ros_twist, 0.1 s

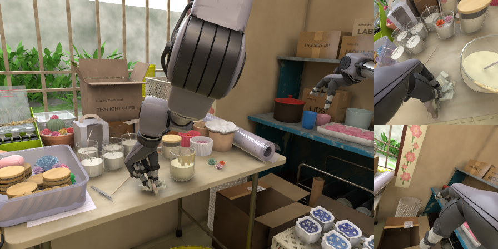R 485 -277 214, 32 19 -93, 94 -14 30, 96, tips 15 -12 123, 26 105 124, 5 106 125, -16 106 122, -40 102 103. L 223 390 15, -19 -26 -95, -72 -62 31, 0, tips 14 -39 125, 21 -50 125, 5 -49 125, -12 -43 56, -28 -40 51. Base. Camera -472 408 388, 95 -15 -27, -15 -99 4

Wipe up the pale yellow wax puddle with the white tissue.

right_twist: {linear: {x: 0.000, y: 0.000, z: 0.000}, angular: {x: 0.00, y: 0.00, z: 0.00}}
right_gripper: {position: 0.096}
right_thumb: {thumb_x: 0.000, thumb_y: 0.000, thumb_z: 0.000}
right_index: {index_x: 0.000, index_y: 0.000, index_z: 0.000}
right_middle: {middle_x: 0.000, middle_y: 0.000, middle_z: 0.000}
right_ring: {ring_x: 0.000, ring_y: 0.000, ring_z: 0.000}
right_little: {little_x: 0.000, little_y: 0.000, little_z: 0.000}
left_twist: {linear: {x: -0.008, y: 0.012, z: 0.000}, angular: {x: 0.00, y: 0.00, z: 0.00}}
left_gripper: {position: 0.000}
left_thumb: {thumb_x: 0.000, thumb_y: 0.000, thumb_z: 0.000}
left_index: {index_x: 0.000, index_y: 0.000, index_z: 0.000}
left_middle: {middle_x: 0.000, middle_y: 0.000, middle_z: 0.000}
left_ring: {ring_x: 0.000, ring_y: 0.000, ring_z: 0.000}
left_little: {little_x: 0.000, little_y: 0.000, little_z: 0.000}
cmd_vel: {linear: {x: 0.000, y: 0.000}, angular: {z: 0.00}}
